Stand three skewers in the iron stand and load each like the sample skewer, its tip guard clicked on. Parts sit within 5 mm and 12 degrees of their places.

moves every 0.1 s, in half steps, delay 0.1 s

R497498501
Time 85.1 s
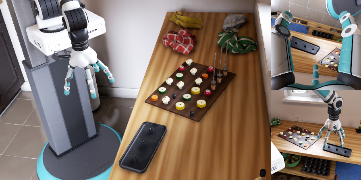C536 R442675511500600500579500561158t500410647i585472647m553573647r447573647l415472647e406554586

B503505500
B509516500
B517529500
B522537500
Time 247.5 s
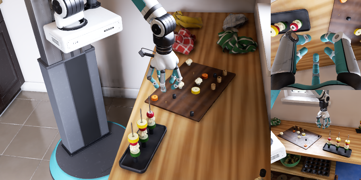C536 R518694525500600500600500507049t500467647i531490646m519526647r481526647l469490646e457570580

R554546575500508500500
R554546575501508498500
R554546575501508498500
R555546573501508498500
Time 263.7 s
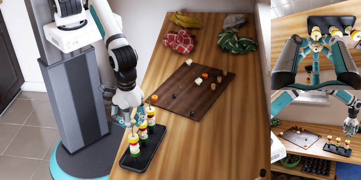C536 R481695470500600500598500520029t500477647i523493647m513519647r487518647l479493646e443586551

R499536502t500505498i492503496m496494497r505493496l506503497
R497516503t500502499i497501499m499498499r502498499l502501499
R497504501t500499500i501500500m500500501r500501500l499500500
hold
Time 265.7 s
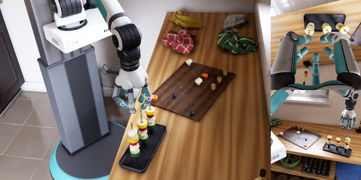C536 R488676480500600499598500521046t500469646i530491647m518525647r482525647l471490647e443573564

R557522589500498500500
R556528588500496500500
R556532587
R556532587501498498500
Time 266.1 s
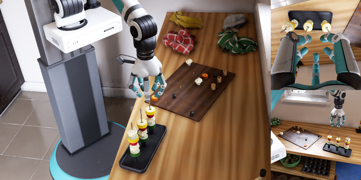C536 R501681499499600500597501523046t500469646i530491647m518525647r482525647l471490647e448570572

R554530586501498498500
R554530588
R556532587500498500500
R556532587
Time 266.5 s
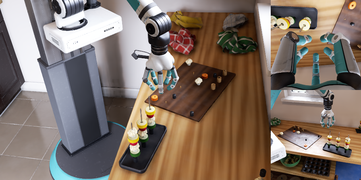C536 R513688518500600499597500524046t500469646i530491647m518525647r482525647l471490647e454569578

R554532586503496499500
R554530586
R554530586501498498500
R554532586
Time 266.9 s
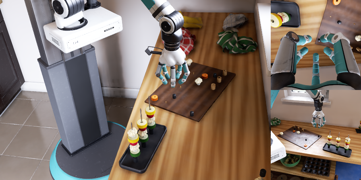C536 R526696537500600500596500527046t500469646i530491647m518525647r482525647l471490647e461570584

R554532586500498500500
R556530587500496500500
R556530587
R554530586501498498500
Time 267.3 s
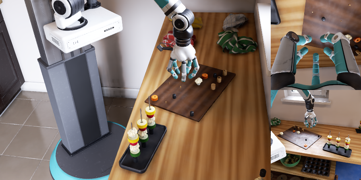C536 R538703556499600499596501528046t500469646i530491647m518525647r482525647l471490647e470575591

R554532586
R554532586501498498500
R553540583
R549546577
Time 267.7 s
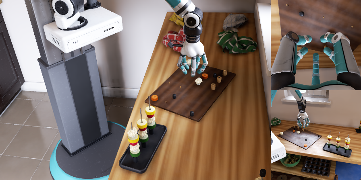C536 R551710574500600499596501529046t500469646i530491647m518525647r482525647l471490647e479581598

R537558560
R523560539
R510548519
R502530507
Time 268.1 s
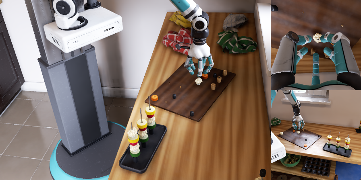C536 R558723586499600499596501529046t500469646i530491647m518525647r482525647l471491647e486590602

R497512501
hold
hold
hold
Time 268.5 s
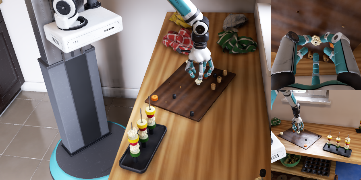C536 R558726586500600500596500529046t500469646i530491647m518525647r482525647l471490647e487591602

hold
R498504499500498500500
R498514499
R496526499
R496534500t500501500i498500500m499499500r502498500l502501500
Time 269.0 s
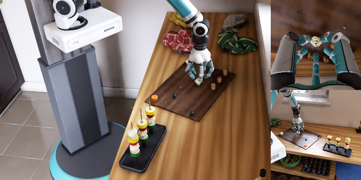C536 R558729586500600500595500530046t500469646i530491647m518525647r482525647l471491647e488594601

R496530500t500505500i494501500m497496500r503495500l505502500
R497520501501500498500r503495500
Rt500505500i494502500m497496500r503495500l505502500
Rt500505500i494502500m497496500r504495500l506502500
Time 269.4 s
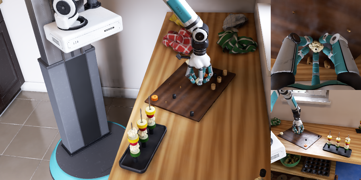C536 R558734586500600500595500530036t500474646i524492647m515522647r485521647l475492647e490597601

Rt500504500i494502500m497496500r504495500l506501500
Rt500501500i498501499m500499500r501499499l502500499
Rt500503498i494502496m497495497r504495496l506502496
Rt500506496i489504494m494491495r507491494l510503494
